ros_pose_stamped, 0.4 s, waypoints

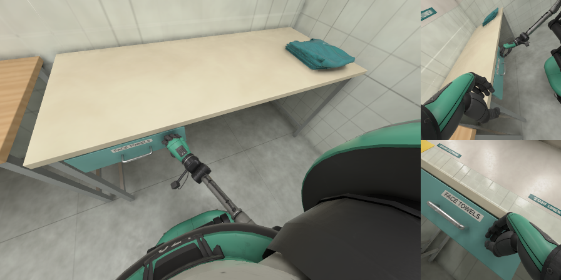R 512 -4 709, 76 31 -58, 54 22 82, 4, tips 15 38 124, 21 57 125, 4 56 125, -12 56 121, -27 59 109. L 397 445 942, 4 -10 -99, -46 88 -10, 37, tips 15 -21 125, 21 -72 125, 4 -73 126, -12 -72 121, -27 -75 109. Base. Head -23 49. Camera 132 -30 1265, 49 -26 -83, -39 -92 6
right_pose: {position: {x: 0.5124, y: -0.0041, z: 0.7092}, orientation: {x: 0.496, y: 0.737, z: 0.383, w: 0.255}}
right_gripper: {position: 0.0037}
right_thumb: {thumb_x: 0.0146, thumb_y: 0.0377, thumb_z: 0.1242}
right_index: {index_x: 0.0211, index_y: 0.0566, index_z: 0.1254}
right_middle: {middle_x: 0.0040, middle_y: 0.0562, middle_z: 0.1252}
right_ring: {ring_x: -0.0124, ring_y: 0.0559, ring_z: 0.1210}
right_little: {little_x: -0.0275, little_y: 0.0593, little_z: 0.1093}
left_pose: {position: {x: 0.3973, y: 0.4448, z: 0.9417}, orientation: {x: -0.239, y: 0.970, z: -0.052, w: 0.007}}
left_gripper: {position: 0.0366}
left_thumb: {thumb_x: 0.0150, thumb_y: -0.0209, thumb_z: 0.1246}
left_index: {index_x: 0.0212, index_y: -0.0725, index_z: 0.1254}
left_middle: {middle_x: 0.0039, middle_y: -0.0726, middle_z: 0.1257}
left_ring: {ring_x: -0.0123, ring_y: -0.0723, ring_z: 0.1212}
left_little: {little_x: -0.0273, little_y: -0.0747, little_z: 0.1094}
base: {forward: 0.0000, left: 0.0000, turn_left: 0.000}
head: {pan: -0.400, tilt: 0.849}

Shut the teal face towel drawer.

right_pose: {position: {x: 0.5222, y: -0.0036, z: 0.7098}, orientation: {x: 0.494, y: 0.740, z: 0.382, w: 0.250}}
right_gripper: {position: 0.0036}
right_thumb: {thumb_x: 0.0146, thumb_y: 0.0375, thumb_z: 0.1242}
right_index: {index_x: 0.0208, index_y: 0.0560, index_z: 0.1248}
right_middle: {middle_x: 0.0037, middle_y: 0.0553, middle_z: 0.1248}
right_ring: {ring_x: -0.0129, ring_y: 0.0597, ring_z: 0.1229}
right_little: {little_x: -0.0280, little_y: 0.0593, little_z: 0.1093}
left_pose: {position: {x: 0.3974, y: 0.4447, z: 0.9414}, orientation: {x: -0.239, y: 0.970, z: -0.051, w: 0.006}}
left_gripper: {position: 0.0370}
left_thumb: {thumb_x: 0.0148, thumb_y: -0.0204, thumb_z: 0.1244}
left_index: {index_x: 0.0213, index_y: -0.0730, index_z: 0.1256}
left_middle: {middle_x: 0.0040, middle_y: -0.0732, middle_z: 0.1252}
left_little: {little_x: -0.0278, little_y: -0.0749, little_z: 0.1090}
base: {forward: 0.0000, left: 0.0007, turn_left: 0.000}
head: {pan: -0.394, tilt: 0.849}
